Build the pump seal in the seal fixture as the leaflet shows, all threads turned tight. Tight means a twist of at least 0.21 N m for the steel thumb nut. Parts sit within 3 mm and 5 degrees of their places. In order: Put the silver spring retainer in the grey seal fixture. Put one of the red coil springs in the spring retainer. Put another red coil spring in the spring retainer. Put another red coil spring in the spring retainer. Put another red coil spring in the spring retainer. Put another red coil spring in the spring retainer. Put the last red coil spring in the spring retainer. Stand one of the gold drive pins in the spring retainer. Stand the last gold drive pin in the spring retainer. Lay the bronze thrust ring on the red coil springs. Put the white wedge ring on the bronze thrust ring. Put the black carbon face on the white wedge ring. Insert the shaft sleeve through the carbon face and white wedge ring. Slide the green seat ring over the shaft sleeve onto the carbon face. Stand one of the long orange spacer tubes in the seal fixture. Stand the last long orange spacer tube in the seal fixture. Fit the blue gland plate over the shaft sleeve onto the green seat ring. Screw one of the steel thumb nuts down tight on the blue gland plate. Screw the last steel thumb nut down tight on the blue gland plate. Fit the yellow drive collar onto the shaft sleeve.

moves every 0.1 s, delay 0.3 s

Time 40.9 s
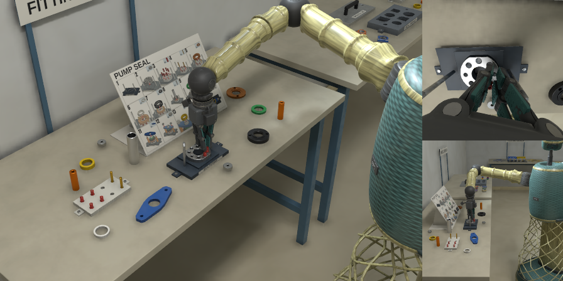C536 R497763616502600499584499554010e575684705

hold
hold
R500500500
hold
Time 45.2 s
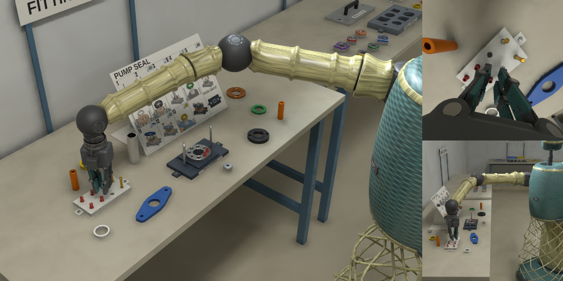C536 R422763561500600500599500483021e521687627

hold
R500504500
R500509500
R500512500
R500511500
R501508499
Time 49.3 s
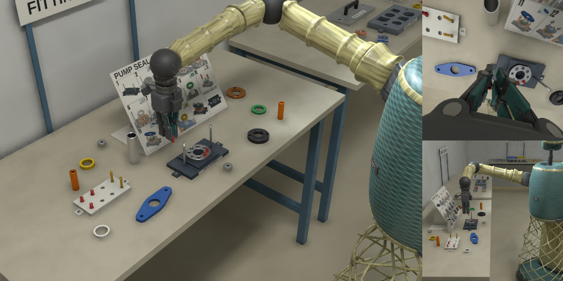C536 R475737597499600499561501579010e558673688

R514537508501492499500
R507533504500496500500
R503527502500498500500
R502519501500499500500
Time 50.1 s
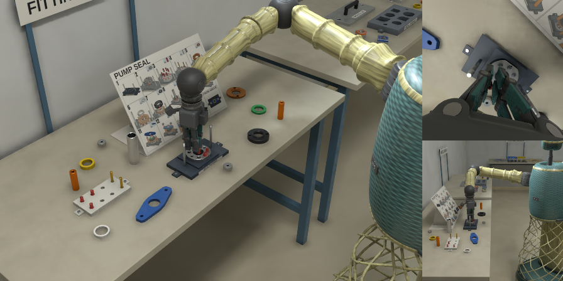C536 R489760606500600499537500593010e565683697

hold
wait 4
R500502500
R500504500
R500505499
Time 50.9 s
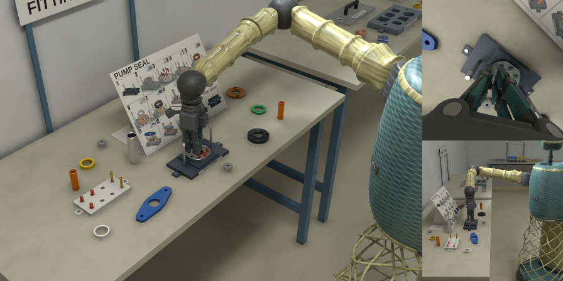C536 R489760606500600499537500593010e565683697

R500504499
R500504499
R500504500e501507502
R501504500e501507502
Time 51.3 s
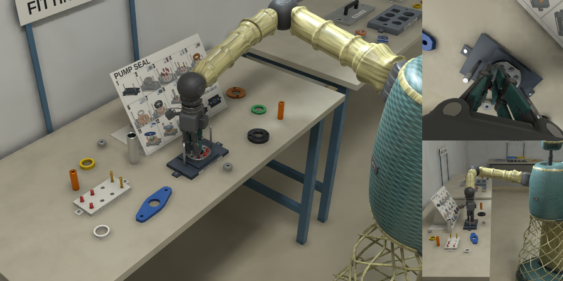C536 R489762606500600499537500593010e565684697

R501505500e500501500
R500504499
R500503499
hold
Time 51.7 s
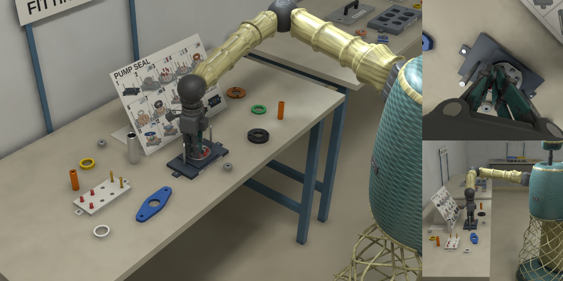C536 R489764606500600499537501593010e565685697

hold
hold
hold
R500500499500500501510
R500500499500500501505
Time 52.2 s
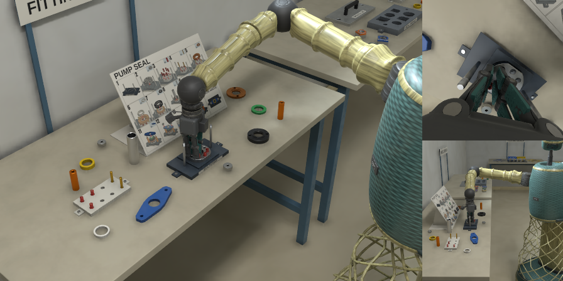C536 R489765606500600499537501593010e564685697

hold
hold
hold
hold
hold
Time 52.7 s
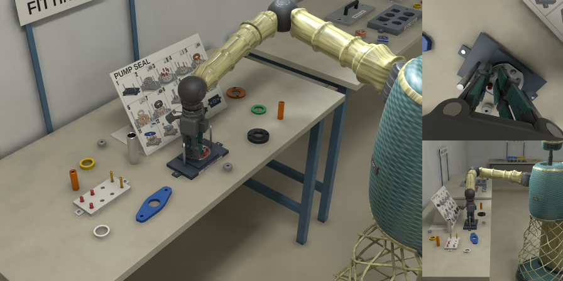C536 R489765606500600499537501593015e565685697

hold
R500493500
R500484500
R499471499
R497459497
R490453494500501499500e495484493
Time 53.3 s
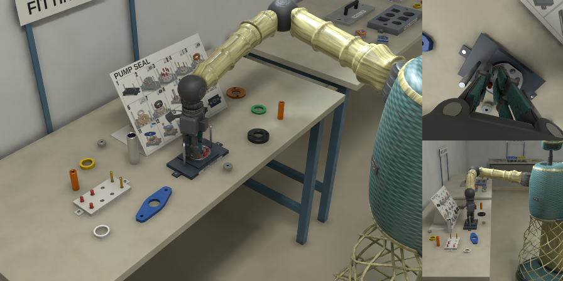C536 R489762606499600499537501593015e565684697

R482454491500503499500e489485488
R473464487500504500500
R466477483501504500500
R460492479501504500500
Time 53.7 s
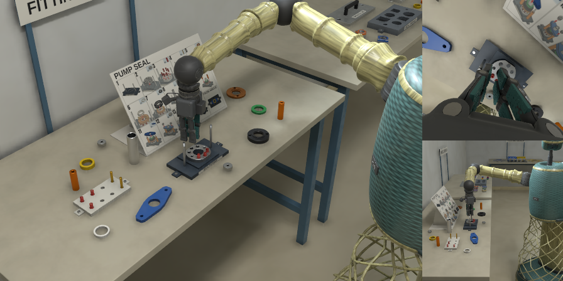C536 R486745604500600499538501593015e565679696

R455504477500505500500
R453512477500505500500
R453516477500505501500
R453518477500506501500e469512461
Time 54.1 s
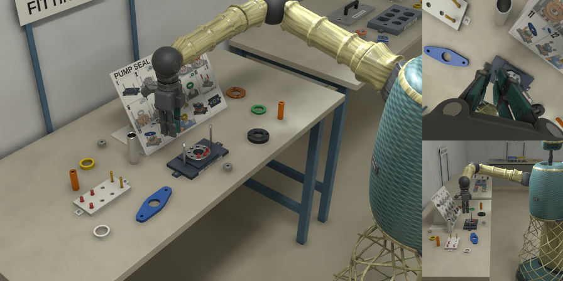C536 R470737596500600500544500590015e554673685

R453519477500506501500e470514459
R453519477501505502500e472512457
R453519477501505502500e474513455
R454520477500505501500
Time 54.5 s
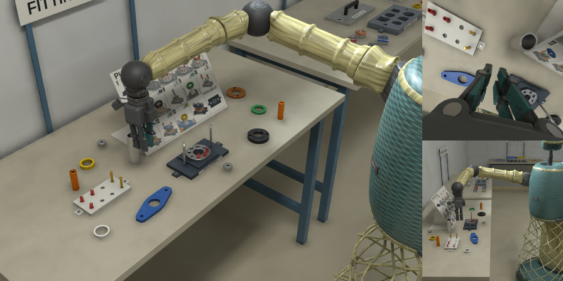C536 R449744586501600499551500586015e540676668

R455520478500505501500
R457520479500505502500
R460519481501505502500
R468518485501504501500
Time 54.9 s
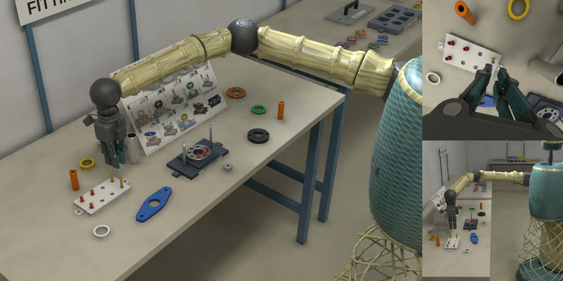C536 R426753575501600499558500581015e525684640

R476516488500503501500
R486513493
R492509497501501502500
hold
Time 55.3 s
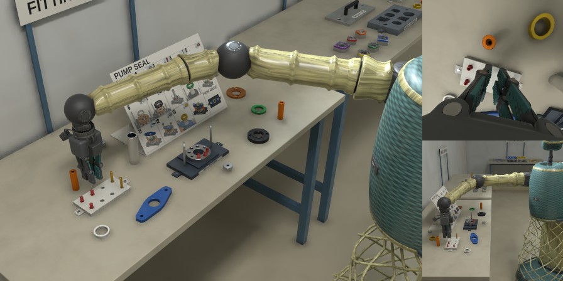C536 R411761567501600499563500577015e519692619

hold
hold
R500500500500500500506
hold
